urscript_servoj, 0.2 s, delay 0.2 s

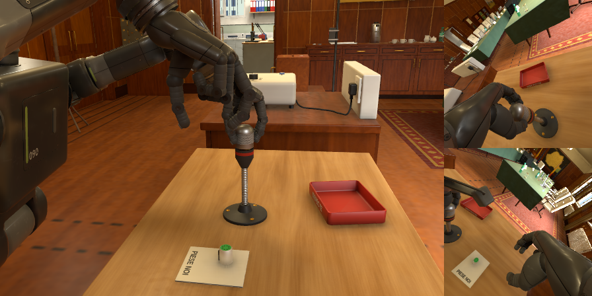R joints 129 60 -82 116 -93 93 -124, 460 -244 1073, 0 0 -100, 100 0 0, 50, tips 15 15 124, 24 79 125, 6 79 125, -10 40 66, -21 39 60. L joints 120 11 -92 95 75 -102 105, 519 -2 977, -1 0 -100, -90 -43 1, 30, tips 15 -24 124, 24 -68 125, 6 -69 126, -10 -42 56, -22 -42 51. Torso joints 182. Base. Camera 485 -734 1187, -2 95 -30, 100 1 -3
servoj([2.2503, 1.0413, -1.4237, 2.0248, -1.6157, 1.6315, -2.1650]) # right
rq_move(123) # right
set_thumb([0.015, 0.015, 0.124]) # right
set_index([0.024, 0.079, 0.125]) # right
set_middle([0.006, 0.079, 0.125]) # right
set_ring([-0.010, 0.040, 0.066]) # right
set_little([-0.021, 0.039, 0.060]) # right
servoj([2.0861, 0.1955, -1.5971, 1.6534, 1.3021, -1.7764, 1.8302]) # left
rq_move(176) # left
set_thumb([0.015, -0.024, 0.124]) # left
set_index([0.024, -0.068, 0.125]) # left
set_middle([0.006, -0.069, 0.126]) # left
set_ring([-0.010, -0.042, 0.056]) # left
set_little([-0.022, -0.042, 0.051]) # left
set_torso([0.182])
set_base([0.000, 0.000, 0.0000])

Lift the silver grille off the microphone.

servoj([2.2446, 1.0393, -1.4276, 2.0249, -1.6201, 1.6266, -2.1633]) # right
set_index([0.024, 0.080, 0.125]) # right
set_ring([-0.011, 0.040, 0.066]) # right
set_little([-0.021, 0.038, 0.060]) # right
servoj([2.1944, -0.0900, -1.8485, 1.1779, 1.7342, -2.0053, 2.4708]) # left
rq_move(216) # left
set_thumb([0.018, -0.057, 0.112]) # left
set_index([0.022, -0.051, 0.119]) # left
set_middle([0.006, -0.053, 0.119]) # left
set_little([-0.021, -0.041, 0.052]) # left
set_torso([0.183])
set_base([0.000, 0.000, 0.0002])
